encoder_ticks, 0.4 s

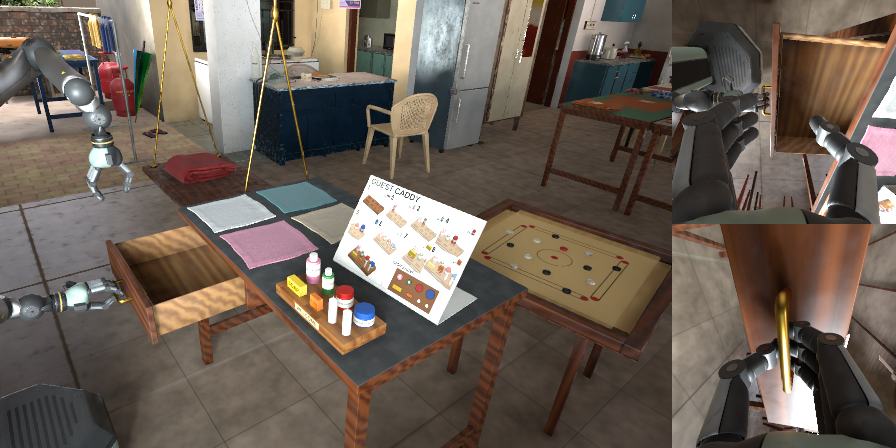R joints -19 11 -63 92 64 9 8, 376 -26 693, 99 2 -17, 17 2 99, 0, tips 0 -6 143, 23 1 145, 0 5 145, -23 1 145. L joints 125 24 -110 119 -70 24 4, 438 79 995, 1 -1 -100, 100 0 1, 60, tips 0 40 145, 23 -38 147, 0 -38 146, -23 -38 147. Torso joints 681. Base. Camera 187 -1385 1565, 55 70 -45, 80 -60 4
1834,2169,1329,3090,2772,2148,2140,0,0,-6,143,23,1,145,0,5,145,-23,1,145,3465,2323,796,3404,1254,2321,2094,60,0,40,145,23,-38,147,0,-38,146,-23,-38,147,681,0,0,2048

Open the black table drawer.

1815,2173,1319,3099,2784,2164,2136,0,0,16,128,23,-10,139,0,-5,140,-23,-10,139,3465,2324,797,3406,1254,2321,2096,61,0,40,145,23,-38,146,0,-37,146,-23,-38,146,681,0,0,2048
